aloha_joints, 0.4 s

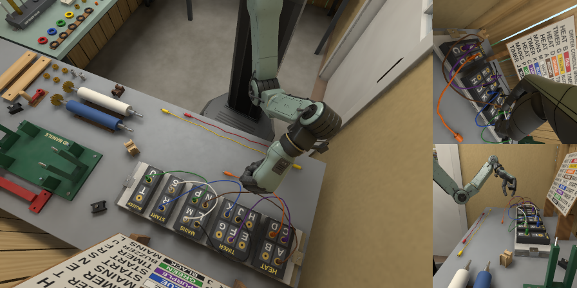R joints -43 29 108 -45 -109 -4, 573 254 197, 7 -51 -85, 98 17 -3, 12, tips 20 35 149, 20 78 150, 8 52 89, -14 48 80. Torso joints 606. Base. Camera 789 249 852, -36 -19 -91, -50 86 2
[-0.749, 0.506, 1.886, -0.780, -1.911, -0.076, 0.10, 0.020, 0.035, 0.149, 0.020, 0.078, 0.150, 0.008, 0.052, 0.089, -0.014, 0.048, 0.080, 0.606, 0.000, 0.000, 0.000]

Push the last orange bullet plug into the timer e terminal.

[-0.835, 0.366, 1.873, -1.039, -1.833, -0.147, 0.10, 0.020, 0.034, 0.149, 0.020, 0.079, 0.151, 0.008, 0.052, 0.089, -0.014, 0.048, 0.079, 0.605, 0.000, 0.000, 0.000]
